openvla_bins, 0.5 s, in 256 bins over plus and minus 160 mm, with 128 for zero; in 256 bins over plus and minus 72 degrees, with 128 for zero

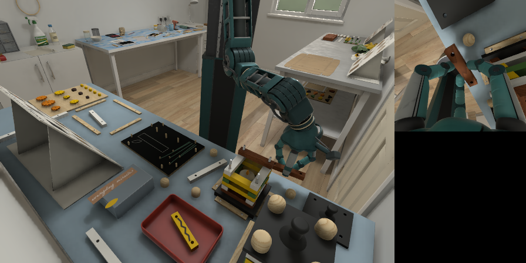R 272 107 611, -3 81 58, -100 -5 1, 25, tips 0 -20 151, 20 12 152, -17 10 151. Base. Camera 501, 3 -81 -58

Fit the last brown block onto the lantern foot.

103 75 51 128 132 131 18 128 128 128 128 128 128 128 128 128 128 128 128
